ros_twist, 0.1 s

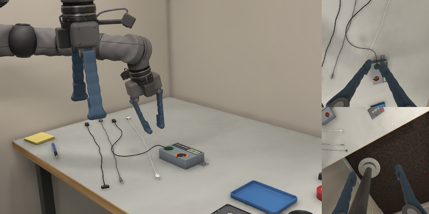R 419 -257 311, 0 0 -100, -8 -100 0, 124. L 727 88 99, 21 2 -98, 98 -2 21, 26. Camera 172 -1068 557, 43 85 -30, 89 -46 -4

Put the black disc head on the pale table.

right_twist: {linear: {x: 0.000, y: 0.000, z: 0.000}, angular: {x: 0.00, y: 0.00, z: 0.00}}
right_gripper: {position: 0.124}
left_twist: {linear: {x: 0.028, y: -0.012, z: -0.057}, angular: {x: -0.05, y: -0.08, z: 0.63}}
left_gripper: {position: 0.026}
